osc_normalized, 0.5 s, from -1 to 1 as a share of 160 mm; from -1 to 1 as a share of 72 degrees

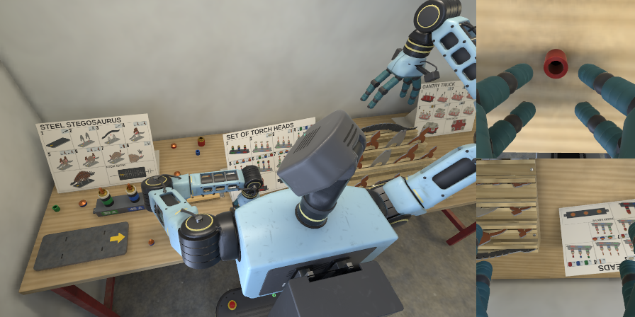R 328 -343 532, 0 0 -100, 0 100 0, 112, tips 19 -66 131, 19 66 131, -19 66 131, -19 -66 131. L 316 45 39, 0 0 -100, 0 -100 0, 35, tips 19 25 131, 19 -26 131, -19 -26 131, -19 25 131. Base. Camera -176 232 922, 65 -18 -74, -21 -98 5

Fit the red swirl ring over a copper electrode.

[0.000, 0.000, 0.000, 0.000, 0.000, 0.000, -1.00, 0.000, 0.000, 0.000, 0.000, 0.000, 0.000, 0.000, 0.000, 0.000, 0.000, 0.000, 0.000, 0.000, 0.001, -0.055, 0.000, 0.000, 0.000, 0.43, 0.000, -0.022, 0.000, 0.000, 0.019, 0.000, 0.000, 0.016, -0.005, 0.000, -0.019, 0.000, 0.000, 0.000, 0.000]
